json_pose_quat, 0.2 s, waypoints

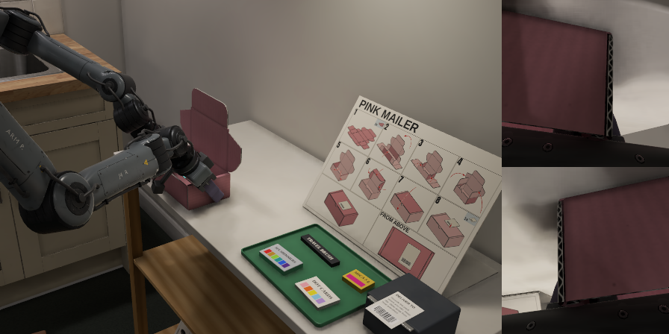R 627 -95 22, 59 1 -81, -2 100 0, 14. L 623 95 21, 59 1 -81, -2 100 0, 14. Base. Camera -17 -1141 726, 52 72 -46, 82 -57 3
{"right": {"position": [0.627, -0.095, 0.022], "rotation": [0.311, -0.008, 0.950, 0.001], "gripper": 0.014}, "left": {"position": [0.623, 0.095, 0.021], "rotation": [0.309, -0.011, 0.951, 0.002], "gripper": 0.014}, "base": [0.000, 0.000, 0.000]}

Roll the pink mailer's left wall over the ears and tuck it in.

{"right": {"position": [0.622, -0.096, 0.016], "rotation": [0.326, -0.008, 0.945, 0.002], "gripper": 0.028}, "left": {"position": [0.619, 0.096, 0.008], "rotation": [0.324, -0.006, 0.946, 0.001], "gripper": 0.028}}
